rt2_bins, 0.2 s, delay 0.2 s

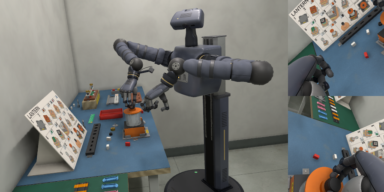R 458 30 166, 0 0 -100, 81 59 0, 22, tips 16 29 124, 23 66 125, 6 66 125, -10 43 56, -22 42 51. L 449 290 191, 0 0 -100, -91 42 0, 30, tips 16 -16 107, 16 -78 107, 6 -44 74, -10 -41 66, -21 -39 60. Base. Camera 904 1241 555, -38 -89 -26, -91 41 -9

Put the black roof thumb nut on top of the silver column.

0 128 128 128 128 127 45 235 128 128 128 128 128 128 128 128 128 128 128 128 128 128 128 128 128 128 128 128 128 177 128 128 128 128 128 128 128 128 128 128 128 128 128 128 128 128 128 128
